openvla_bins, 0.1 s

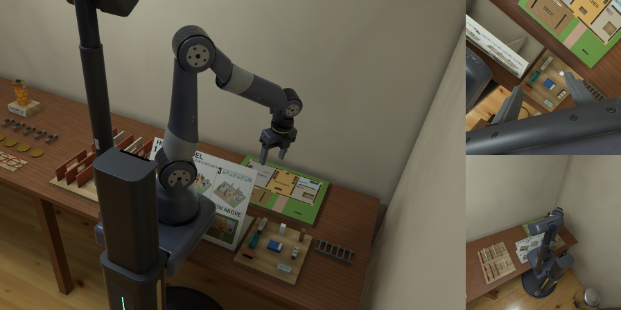R 131 10 1294, -15 74 66, 85 -24 46, 68. Base. Camera 1062, 8 -81 -57

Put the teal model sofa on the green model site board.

126 134 124 131 116 121 157 128 128 128
